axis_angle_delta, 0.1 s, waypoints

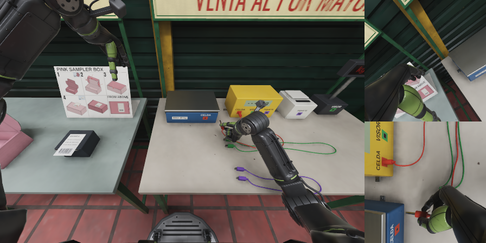R 523 -212 875, 69 52 -49, -9 -62 -78, 4, tips 15 33 125, 16 60 126, 6 44 67, -10 41 59, -21 41 54. L 546 224 1157, 0 0 -100, -100 0 0, 96, tips 15 12 123, 21 -106 124, 4 -106 125, -13 -107 122, -28 -104 102. Base. Camera 105 2 1341, 70 0 -71, 0 -100 0

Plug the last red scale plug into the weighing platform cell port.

right position: -0.1 0.0 0.0; rotation: 0.21 -0.44 0.87 0.2; gripper: 0.0; thumb: 0.1 0.6 -0.1; index: 0.1 -0.7 -0.2; middle: 0.0 0.0 0.0; ring: 0.0 0.0 0.0; little: 0.1 0.0 0.0
left position: -0.1 0.0 0.1; rotation: 0.64 -0.72 -0.26 0.2
base: 0.3 4.4 0.0
